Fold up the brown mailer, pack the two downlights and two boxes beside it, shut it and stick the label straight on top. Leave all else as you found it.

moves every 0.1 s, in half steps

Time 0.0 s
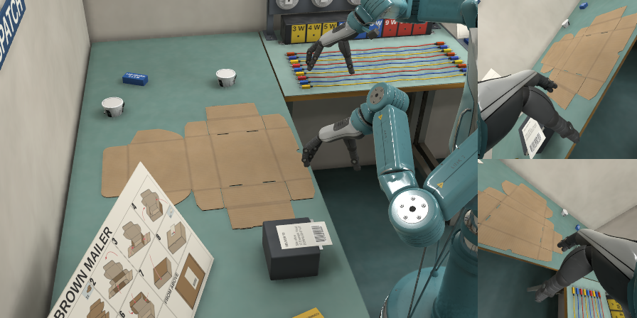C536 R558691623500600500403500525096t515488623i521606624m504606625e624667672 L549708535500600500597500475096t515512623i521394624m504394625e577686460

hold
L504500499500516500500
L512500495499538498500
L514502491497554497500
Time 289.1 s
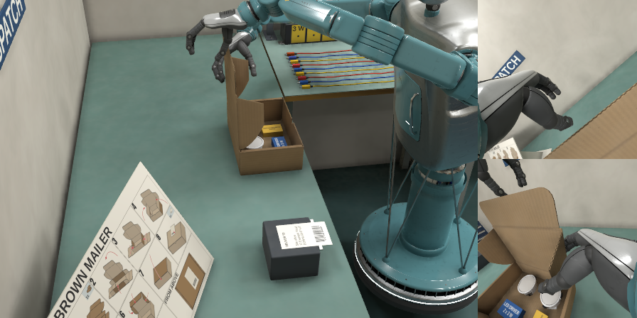C536 R492700634520562424403503477078t515500625i521593625m504592625e557691725 L472664596462592497592538506055t515488625i521418626m504418626e571638554

Rt500504500i500494500m500495500
Rt500504500i500495500m500495500
Rt500504500i500494500m500495500
Rt500504500i500499500m500495500
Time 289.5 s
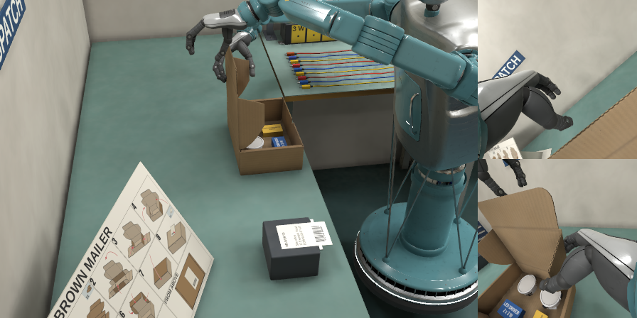C536 R492700634519562424403503477067t515504625i521587625m504586625e557691725 L472664596462592497592538506055t515488625i521418626m504418626e571638554

Rt500501500i500498500m500499500
Rt500506500i500495500m500499500
Rt500511500i500492500m500497500
Rt500513500i500491500m500496500
Rt500513500i499489500m500493500
Ri499488500 L502500500
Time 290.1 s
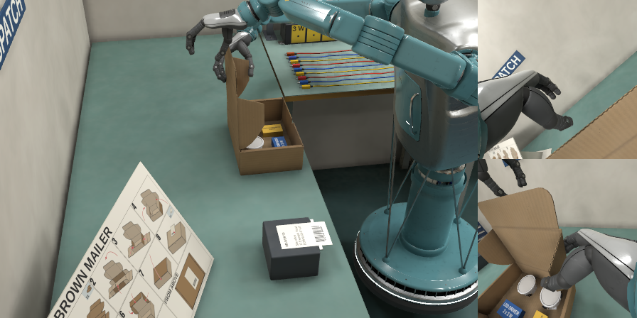C536 R492700634519562423403502478062t515508624i521586625m504586626e557691725 L472664596462592497592538506055t515488625i521418626m504418626e571638554

Rm500493499 L508500502
Ri500488499 L514500501
L518500502
L522500503
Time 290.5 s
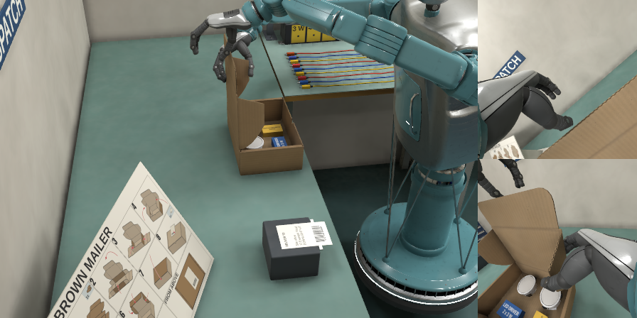C536 R492700634519562423402502478062t516508624i521586625m504585625e557691725 L475664597462592497592538506055t515488625i521418626m504418626e572637552

R504502501500498502500 L540504505e518482476
R508502500499498506500 L558510508501500496500e523476471
R510502500498498508500 L568522510502500492500
R508502502498500508500 L565534511502500490500t500503500
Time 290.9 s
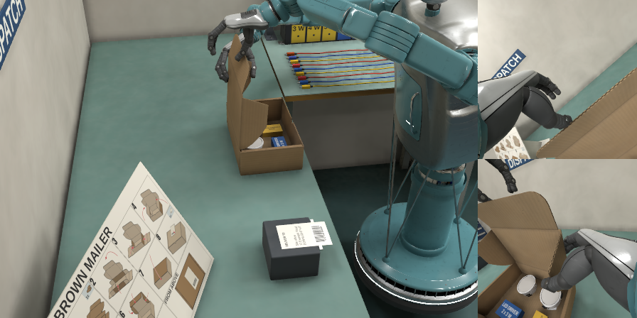C536 R494701634516562423403497478063t514507624i521585625m504585625e559692727 L488666598464593498593536507052t515485625i521418626m504418626e576632546

R508504502500500508500 L561546511500500490500
R510504502500498510500 L555554509500500490500t500505500
R514506503499498514500 L550560508500500492500t500506500e506502485
R516506504498498516500t503513500i499490500 L544562506t500508500e503504488
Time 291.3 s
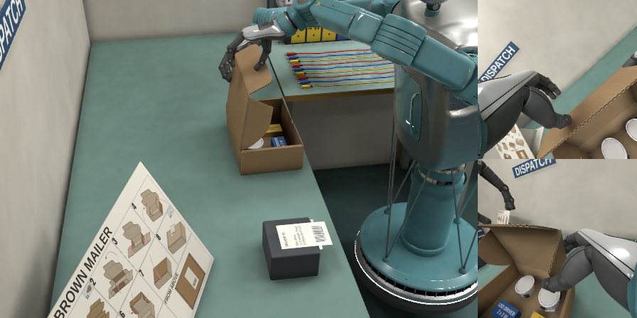C536 R496702634509562422403486478063t514507624i521585625m504585625e562694730 L500676600470595498595530507051t515484624i521418626m504418626e578632541

R516508504498498516500 L534564506t500509500e498510489
R516508504498498516500 L526562504t500510500
R516510504498500516500 L519558505t500510500
R516510502498500516500 L514550503500500502500t499509500
